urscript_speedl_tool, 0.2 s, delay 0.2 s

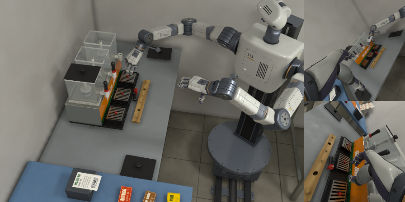R -112 1353 1522, -25 97 2, -44 -10 -89, 37, tips 15 20 124, 24 72 125, 6 73 125, -10 40 66, -22 39 59. L 186 1069 1059, -26 93 24, 69 36 -63, 96, tips 15 12 123, 21 -106 124, 4 -106 125, -13 -107 122, -28 -104 102. Base. Camera 1527, 0 73 68, 100 -1 0

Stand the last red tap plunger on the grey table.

speedl(in_tool([0.044, 0.017, 0.090, 0.04, 0.26, -0.62]), a=5) # right
rq_move(156) # right
set_thumb([0.000, 0.000, 0.000]) # right
set_index([0.000, 0.000, 0.000]) # right
set_middle([0.000, 0.000, 0.000]) # right
set_ring([0.000, 0.000, 0.000]) # right
set_little([0.000, 0.000, 0.000]) # right
speedl(in_tool([0.000, 0.000, 0.000, 0.00, 0.00, 0.00]), a=5) # left
rq_move(0) # left
set_thumb([0.000, 0.000, 0.000]) # left
set_index([0.000, 0.000, 0.000]) # left
set_middle([0.000, 0.000, 0.000]) # left
set_ring([0.000, 0.000, 0.000]) # left
set_little([0.000, 0.000, 0.000]) # left
set_base([0.000, 0.000, 0.00])
